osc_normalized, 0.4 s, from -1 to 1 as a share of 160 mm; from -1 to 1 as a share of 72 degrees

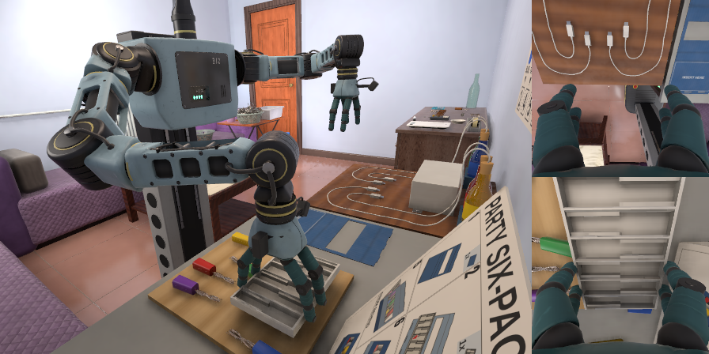R 536 -292 814, 0 0 -100, 100 -1 0, 112, tips 19 -64 131, 19 64 131, -19 64 131, -19 -64 131. L 427 277 986, 0 0 -100, 0 -100 0, 112, tips 19 66 131, 19 -66 131, -19 -66 131, -19 66 131. Base. Camera 743 -597 1140, -55 76 -34, 82 57 -5

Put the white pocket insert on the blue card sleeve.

[-0.308, 0.572, 0.049, 0.000, 0.000, 0.000, -0.72, 0.000, 0.000, 0.000, 0.000, 0.000, 0.000, 0.000, 0.000, 0.000, 0.000, 0.000, 0.000, 0.000, 0.000, 0.000, 0.000, 0.000, 0.000, -1.00, 0.000, 0.000, 0.000, 0.000, 0.000, 0.000, 0.000, 0.000, 0.000, 0.000, 0.000, 0.000, 0.000, 0.000, 0.000]
